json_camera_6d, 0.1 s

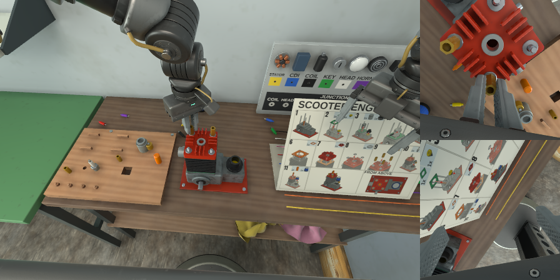R 358 -19 445, 0 61 79, 62 62 -48, 110. L -55 -36 560, 0 61 79, -85 42 -32, 12. Base. Camera 606, 0 -61 -79
{"right": {"position": [0.358, -0.019, 0.445], "rotation": [0.787, -0.489, 0.376, 0.617, 0.622, -0.483], "gripper": 0.110}, "left": {"position": [-0.055, -0.036, 0.560], "rotation": [0.527, 0.673, -0.520, -0.850, 0.416, -0.323], "gripper": 0.012}, "base": [0.000, 0.000, 0.000]}

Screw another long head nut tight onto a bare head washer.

{"right": {"position": [0.358, -0.019, 0.445], "rotation": [0.787, -0.489, 0.376, 0.617, 0.622, -0.482], "gripper": 0.110}, "left": {"position": [-0.055, -0.036, 0.560], "rotation": [0.363, 0.737, -0.570, -0.932, 0.286, -0.223], "gripper": 0.000}, "base": [0.000, 0.000, 0.000]}
